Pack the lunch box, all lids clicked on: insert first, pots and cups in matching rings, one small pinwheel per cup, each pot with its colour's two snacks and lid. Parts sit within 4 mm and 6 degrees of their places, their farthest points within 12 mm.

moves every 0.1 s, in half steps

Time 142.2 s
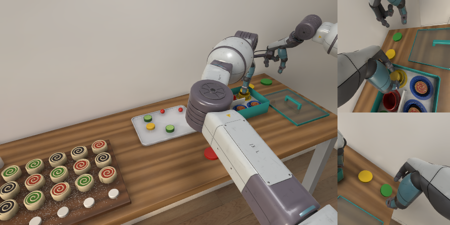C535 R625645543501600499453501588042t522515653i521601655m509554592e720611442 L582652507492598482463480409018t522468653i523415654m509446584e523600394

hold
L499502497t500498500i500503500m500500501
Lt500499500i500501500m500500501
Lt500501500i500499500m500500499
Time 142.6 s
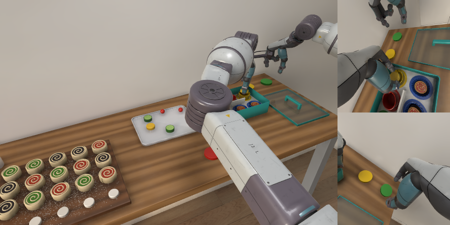C535 R625645543500600499453501588042t522515653i521601655m509554592e720611442 L582652507493598482463480409018t522469653i523415655m509446585e523600394

L500502500m500500499
L500504500t500501500i500499500
L498502499t500501500i500499500
L496488499t500503500i500497500
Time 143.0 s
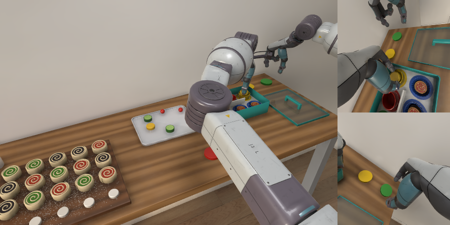C535 R625645543500600499453501588042t522515653i521601655m509554592e720611442 L582653507493598482463480409020t522470653i523413655m509446584e522600394

L491472497t500507500i499493500m500500503
L467464486t500510500i499490500m500500506e475478482
L436464472501500498500t500509500m500500507e444478467
L404472458503498497500i499496500m500500505e412486449
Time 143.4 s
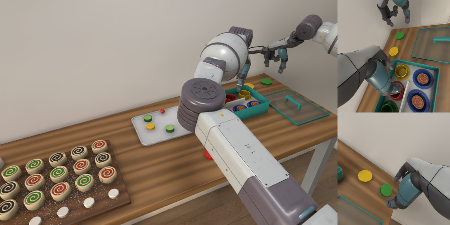C535 R626645543500600499453501588042t522515653i521601655m509554592e720610442 L573645503493598483463481409035t521480653i522403655m509446590e517597390

L386484452505496498500m500500503e401494440
L378494449505496498500e397500428
L379498447505498498500e402506425
L381500448505498498500e409510424
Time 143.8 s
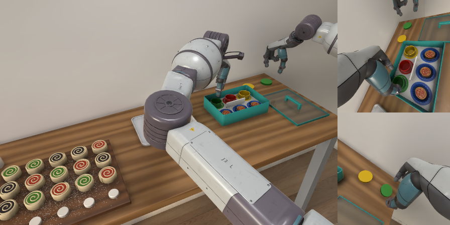C535 R625645543500600499453501588042t522515653i521601655m509554592e720610442 L548644492494599487465486407037t521481653i521403655m509446592e495596375

L381500448503498497500e416518422
L378498449504496495500m500500501e423514420
Re500500500 L378500449506496496500e427516420
L378500449505498498500e435514416
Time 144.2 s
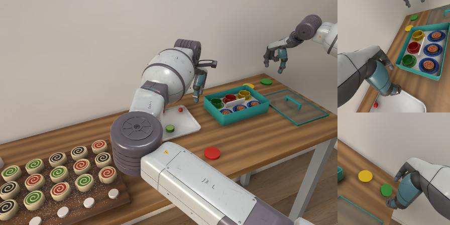C535 R625645543500600499453501588042t522515653i521601655m509554592e720611442 L522644481497600492467492406037t522482653i521403655m509446593e478600358

L379500447505498498500
L381504448505496498500
L380500449505496498500e453522425
L381502448505498498500e458516423
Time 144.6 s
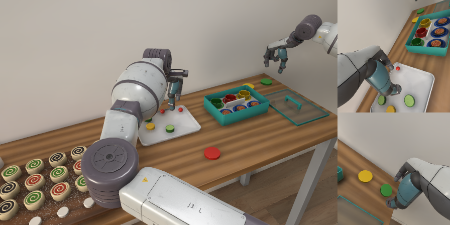C535 R625645543500600499453501588042t522515653i521601655m509554592e720611442 L497644470499600496469496405037t522482653i521403655m509446593e466604341

L383508448505498498500e463520427
Re501492496 L389526453504498500500e468528435
L406542459503498499500e475532446
L439550473e484528462
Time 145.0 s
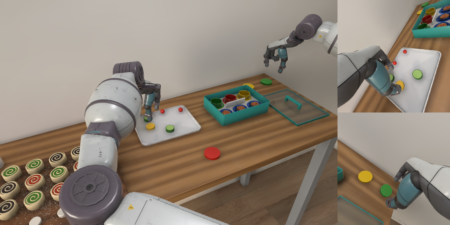C535 R625645543500600500453501588042t522515653i521601655m509554592e720610442 L477649462500600500470500405037t522482653i521403655m509446593e459610327

L470548489500498500500e492524482
L494526500e498510495
L500510500
hold
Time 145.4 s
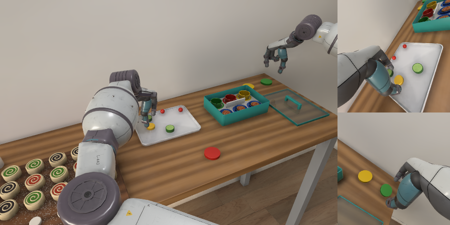C535 R625645543500600499453501588042t522515653i521601655m509554592e720610442 L473655460501600500470500404037t522482653i521403655m509446593e458613324

hold
L498516499t500498500i500502500
L500532500t500495500i501505500
L500536500
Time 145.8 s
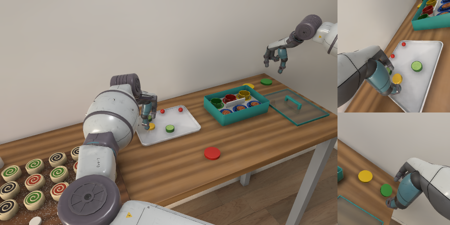C535 R625645543501600499453501588042t522515653i521601655m509554592e720610442 L473660460500600500471500404033t522479653i522406655m509446593e458614324

L500528500t500496500i501505500
L500524500t500496500i500505500
L500520500i500505500
L500510500t500496500i500505500
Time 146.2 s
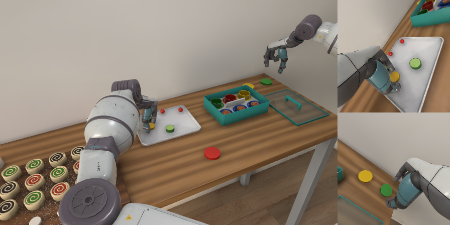C535 R625645543501600499453501588042t522515653i521601655m509554592e720610442 L473664460501600500471500404026t522475653i522411655m509446593e458617324

Lt500496500i500505500
Lt500496500i501505500
Lt500496500i501506500
Lt500496500i501506500
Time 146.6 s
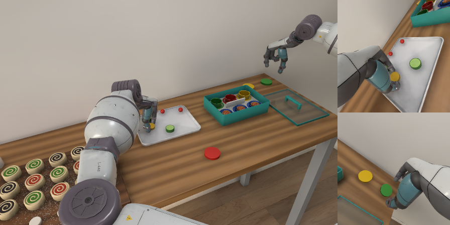C535 R625645543500600499453501588042t522515653i521601655m509554592e720610442 L473664460500600500471500404020t522471653i523416655m509446593e457617324

Lt500499500i500502500
Lt500497499i500504499m500500497
Lm500501496
Lt500494499i501506499
L500500500m500500496
L500494500m500500496
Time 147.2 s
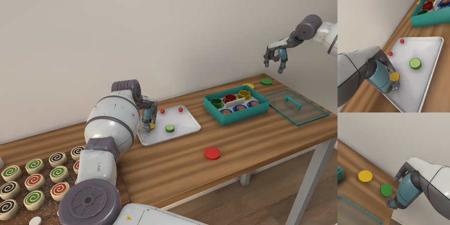C535 R625645543500600499453501588042t522515653i521601655m509554592e720610442 L473664460500600500471500404018t522470653i523417655m509447589e457617324

L500476500t500496500e501486503
L502454501i500505499m500499498e502476505
L514428507e507462511
L533416514i500504499
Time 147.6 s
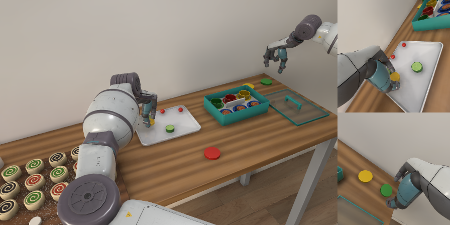C535 R625645543501600499453501588042t522515653i521601655m509554592e720610442 L474656461501600500471500404019t521470654i523417655m509446585e458613325

L565424530497500501500
L596452542495500502500e527462559
L615474553493500502500e535464568
L619488554493500502500e540472577
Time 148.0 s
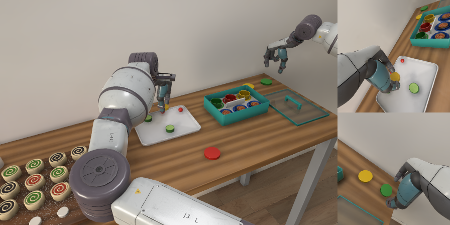C535 R625645543501600499453501588042t522515653i521601655m509554592e720610442 L492643468500600497471497404019t521470654i523417655m509445585e463604336

L619498552492500504500e544478576
L620500550495500502500e548478577
L620500550495500502500e554480579
L619500552495500502500e560484582
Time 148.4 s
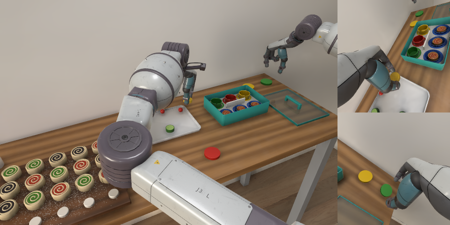C535 R625645543501600499453501588042t522515653i521601655m509554592e720610442 L517643479498600492471491405019t521470654i523417655m509445585e474600353

L619500552495500502500e566484582
L619502552495502502500e573480580
L619502552495500502500e579484580
L619498552495500502500e583488575
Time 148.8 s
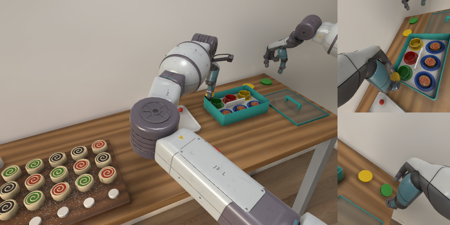C535 R625645543501600499453501588042t522515653i521601655m509554592e720610442 L542643490496599487471486405019t521470654i523417655m509445585e489596370

L620500551495500502500e590488574
L619502552496500500500e595494571
L617504552496500500500e602494570
L612512550495500502500e603502561
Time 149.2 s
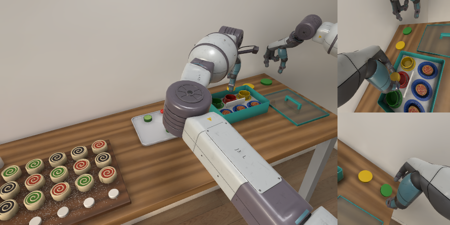C535 R625645543501600499453501588042t522515653i521601655m509554592e720610442 L568644501495598482471481406019t521470654i523417655m509445585e510595386

L592522540e583512547
L566530529e557514531
L531532514
L509528503t501495499
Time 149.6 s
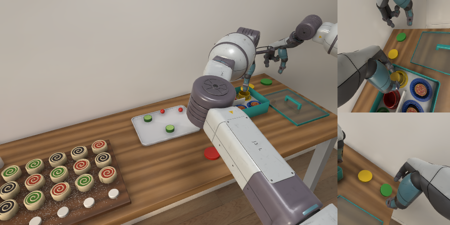C535 R626645543500600499453501588042t522515653i521601655m509554592e720610442 L583650507494598480471480406019t521470654i523417655m509445585e524597394

L498516499
hold
hold
hold
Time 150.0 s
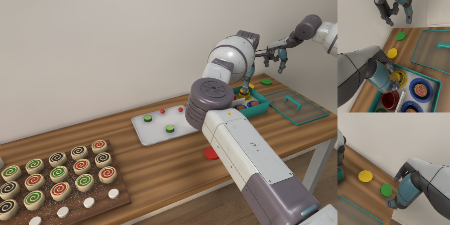C535 R625645543501600499453501588042t522515653i521601655m509554592e720610442 L582652507494598481471480406019t522470654i523417655m509445585e523598393

L502502501t500497499i500503499
Lt500499500i500501500
L502504501t500501500i500499500
hold
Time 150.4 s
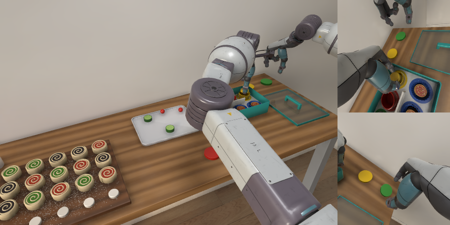C535 R625645543501600499453501588042t522515653i521601655m509554592e720610442 L583652508494598481471480406020t522471654i523416655m509445585e523599394

L500504500t500501500i500499500
L500500500t500501500i500499500
L496488499t500503500i499497500
L491474495t500506500i499493500m500500502
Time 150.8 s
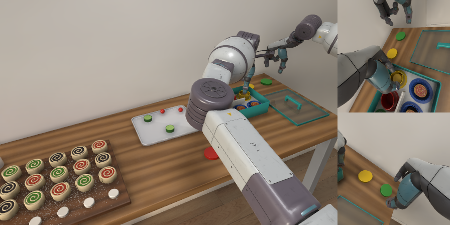C535 R625645543501600499453501588042t522515653i521601655m509554592e720610442 L583652508494598481471480406022t521472654i523414655m509445585e523599394

L468466482t500508500i499491500m500501504
L442466466i499492500m500501505e443478464
L412472450503500499500t500503500m500500505e410480443
L395484438505500498500e391488430
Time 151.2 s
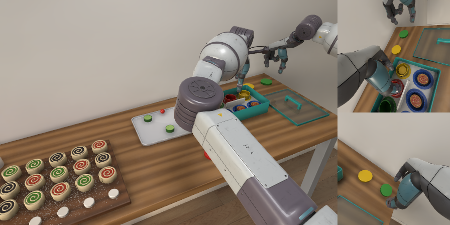C535 R626646543500600499453501588042t522515653i521601655m509554592e720611442 L575646503494598482471481406033t521479654i521405655m509446590e512595387

L386492433508500496500m500499502e384502421
L386500433506500496500e391510415
L387500435506500496500m500500501e401510415
L387500435505500498500e408512409
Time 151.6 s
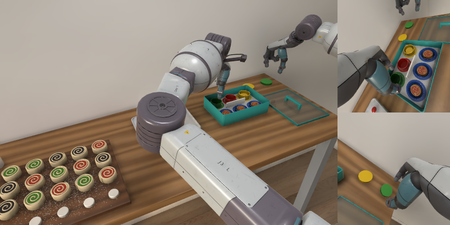C535 R625645543501600499453501588042t522515653i521601655m509554592e720610442 L548644487496599488471488405035t521480654i521404655m509446592e488595369

L388500433505500498500e416516409
L388502433505500498500e423520408
L387500435505500498500e430522406
L387500435505500498500e436520402
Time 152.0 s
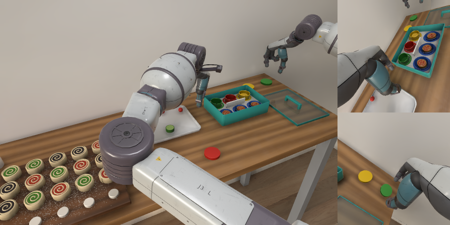C535 R625645543500600499453501588042t522515653i521601655m509554592e720610442 L524644474498600494471494405035t521480654i521404655m509446593e471599349

L388504433505500498500e442522402
L391506437506500496500e450522405
L401526440505500498500
L414542449504500500500
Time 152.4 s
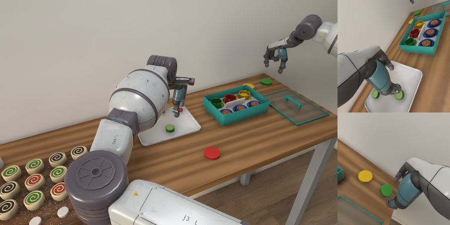C535 R625645543500600499453501588042t522515653i521601655m509554592e720610442 L502646460500600499470499404035t521480654i521404655m509446593e460605329

L443550469
L473546486
L493528495
L500508500500500500500
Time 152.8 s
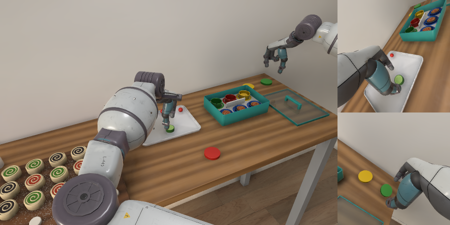C535 R625645543501600499453501588042t522515653i521601655m509554592e720610442 L494655456500600500470500404035t521480654i521404655m509446593e457611322

hold
hold
L500528500t500498500i500504500e499504497
L500552500t500494500i501507500e498512495
